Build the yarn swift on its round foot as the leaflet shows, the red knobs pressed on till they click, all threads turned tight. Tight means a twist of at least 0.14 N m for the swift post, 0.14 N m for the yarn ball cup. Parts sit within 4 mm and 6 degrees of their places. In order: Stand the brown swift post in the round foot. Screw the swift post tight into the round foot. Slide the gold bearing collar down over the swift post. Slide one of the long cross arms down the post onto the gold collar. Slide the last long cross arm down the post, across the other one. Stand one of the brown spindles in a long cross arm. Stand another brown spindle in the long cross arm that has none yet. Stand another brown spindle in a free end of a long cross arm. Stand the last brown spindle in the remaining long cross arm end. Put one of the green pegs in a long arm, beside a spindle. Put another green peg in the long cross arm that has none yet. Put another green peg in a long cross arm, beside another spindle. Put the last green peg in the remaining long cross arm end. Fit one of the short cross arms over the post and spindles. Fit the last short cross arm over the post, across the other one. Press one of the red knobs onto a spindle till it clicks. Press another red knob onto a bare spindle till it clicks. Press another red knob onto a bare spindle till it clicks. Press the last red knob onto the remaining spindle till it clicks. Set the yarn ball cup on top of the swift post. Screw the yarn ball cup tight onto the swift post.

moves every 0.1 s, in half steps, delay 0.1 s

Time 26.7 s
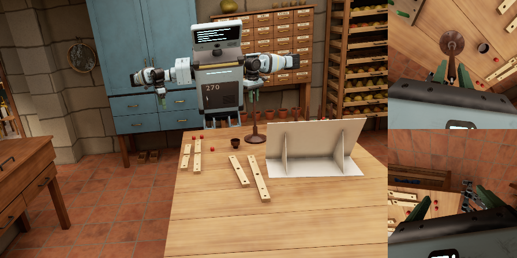C522 R432640721500600500467500595110e385602780 L573633674500600499415499448028e640588713

L500500500500392500500
L500500500500392500500e498486502
L500500500500390500500
L500498500500390500500
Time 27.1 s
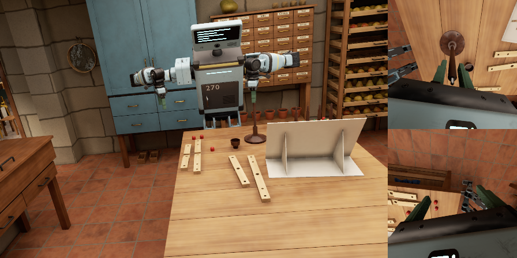C522 R433640721500600500467500595110e385602780 L573633674501600499481499402028e640585713

L500500500500392500500
L500500500500392500500
L500500500500390500500e498486502
L500500500500392500500
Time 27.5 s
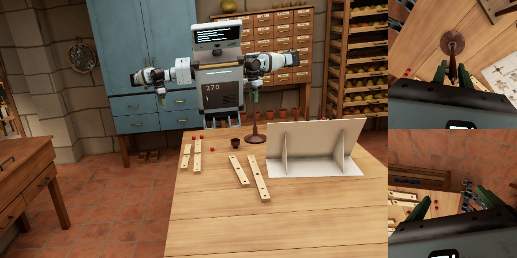C522 R432640721500600500467500595110e385602780 L573633674501600500559500419028e639583713

L498500500500392500500
L500500500500392500500e500486502
L500500500500390500500
L500500500500390500500
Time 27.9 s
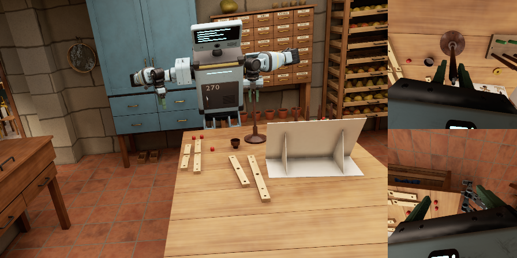C522 R432640721500600500467500595110e385602780 L573633674500600500599500488028e639581714

L500500500500392500500
L500500500500392500500e496482504
L500500500500390500500
L500498500500392500500
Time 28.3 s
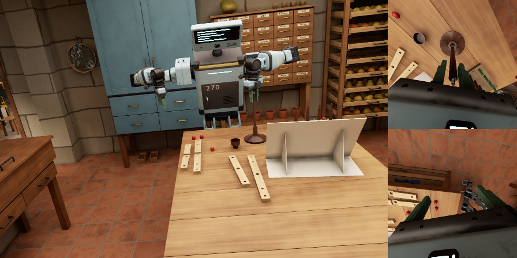C522 R432640721500600500467500595110e385603780 L573633674500600500577500564028e639578715

L500498500500400500472
L500502500500436500500
L498500500500476500500
hold
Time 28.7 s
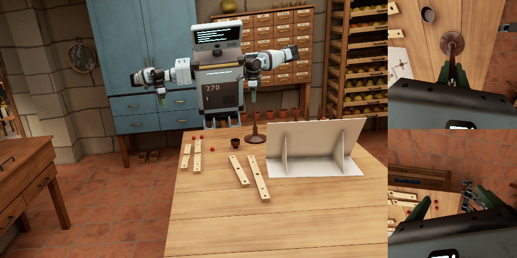C522 R433640721500600500467500595110e385603780 L573633674500600500528500596015e639576716

L500500500500510500500
L500500500500552500500
L500500500500594500500e500510496
L500500498500614500500
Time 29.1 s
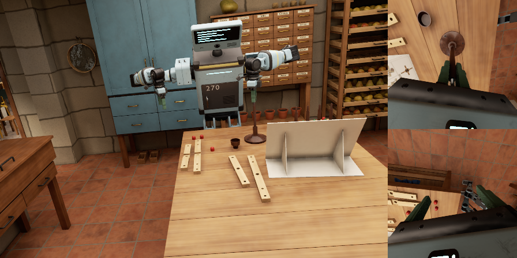C522 R432640721500600500467500595110e385603780 L573633675500600500551500586015e639576715

L498500498500618500500
L498500498500618500500e500512496
L498500498500618500500
L498500498500618500500
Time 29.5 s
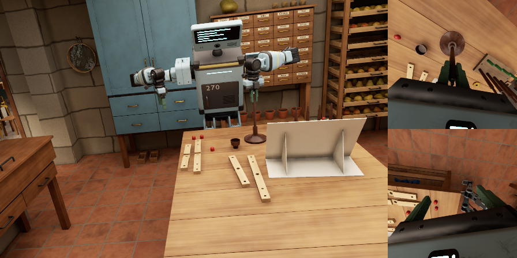C522 R433640721500600500467500595110e385602780 L573633675500600500599500515015e639579715

L498500498500618500500e502510498
L498500498500618500500
L498500498500618500500
L496500498500618500500e498510496
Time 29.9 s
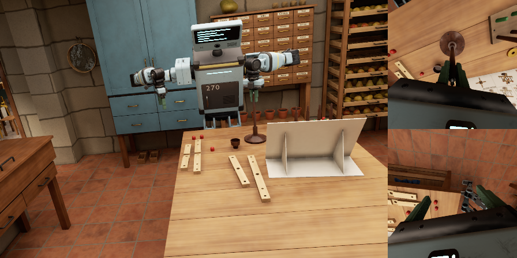C522 R433640721500600500467500595110e385603780 L573633675501600500574500432015e639582714

L496500498500618500500
L496500498500620500500
L496500498500620502500e500508498
L496500500500618502500
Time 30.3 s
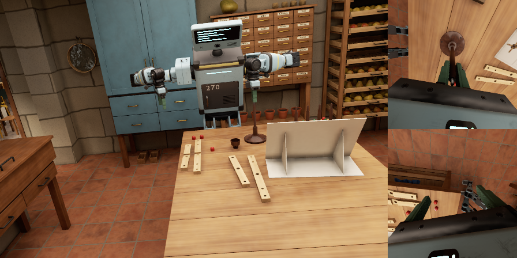C522 R433640721500600500467500595110e385602780 L573633674501600500494500400015e640585713

L496500500500618502500
L496500500500618502500
L496500500500618502500e500510498
L496500500500620500500
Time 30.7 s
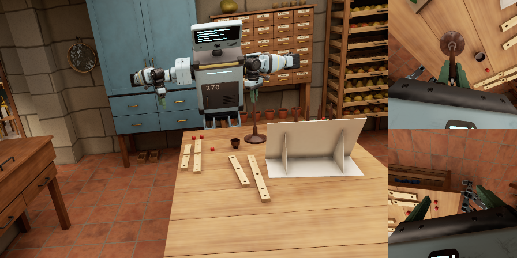C522 R433640721500600500467500595110e385602780 L573633674500600499419500442015e640587713

L496500500500620500500
L496500502500618500500e502506500
L498500502500610500500
L498500502500570500500
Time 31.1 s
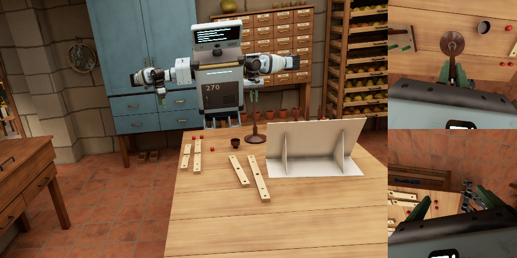C522 R433640721500600500467500595110e385602780 L573633674500600499404500526015e640589712

hold
hold
hold
L498500500500500500513
hold
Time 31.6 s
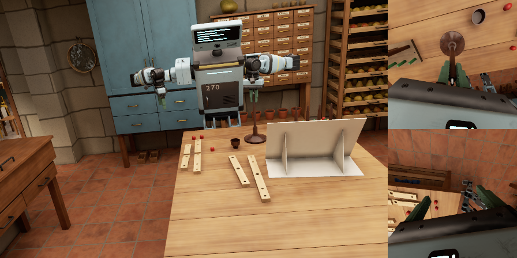C522 R433640721500600500467500595110e385602780 L573633674500600499411500546015e640589712

hold
hold
L502500500500474500500
L502500500500426500500
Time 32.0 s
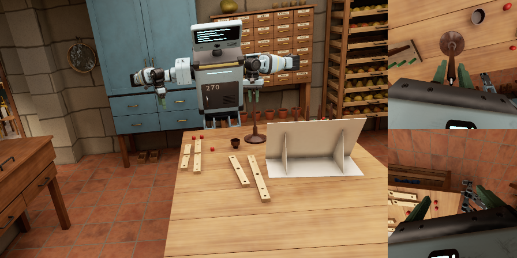C522 R432640721500600500467500595110e385602780 L572633674500600499411500546028e639589712

L500500500500392500500e500488502
L500500500500382500500
L500500500500382500500
L500500500500382502500
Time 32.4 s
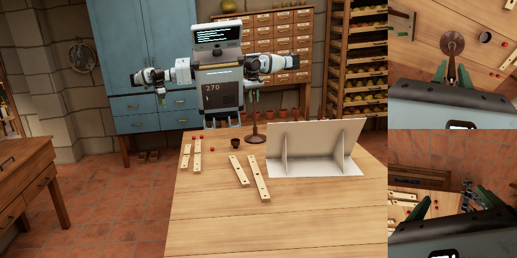C522 R432640721500600500467500595110e385603780 L573633674500600499403500478028e640588713

L500500500500382502500e498486502
L500500500500382500500
L500500500500382500500
L500502500500382500500
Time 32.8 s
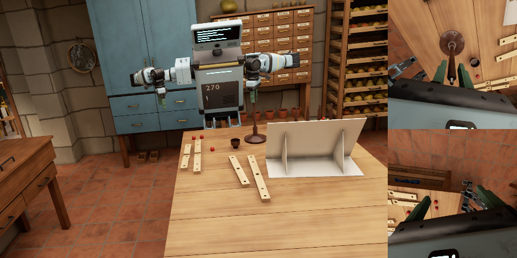C522 R433639721500600500467500595110e385602780 L573633674500600499456500410028e639585713

L500498500500380500500e498484502
L500498500500382500500
L500500500500382500500
L500500500500382500500
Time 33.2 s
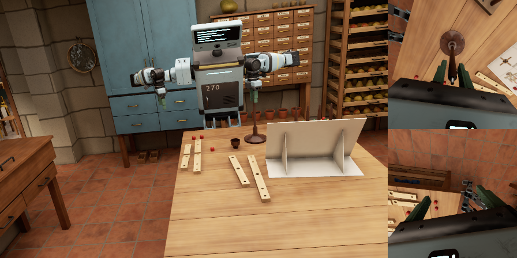C522 R432640721500600500467500595110e385603780 L573633674501600500542500409028e639583713

L500500500500382500500e500484504
L500500500500380500500
L500500502500382500500
L500500500500382500500
